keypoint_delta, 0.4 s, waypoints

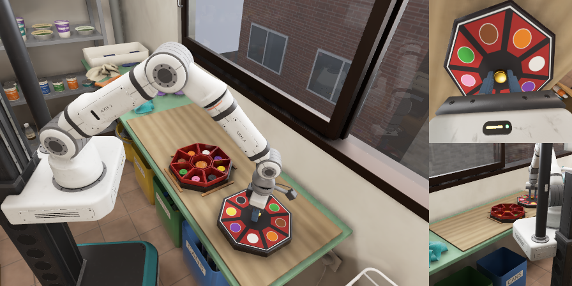R 185 725 575, 0 100 0, -40 0 -92, 30. Base. Camera 1601, 4 61 79, 100 -6 0

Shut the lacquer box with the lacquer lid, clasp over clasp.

R499489502488500472512500526
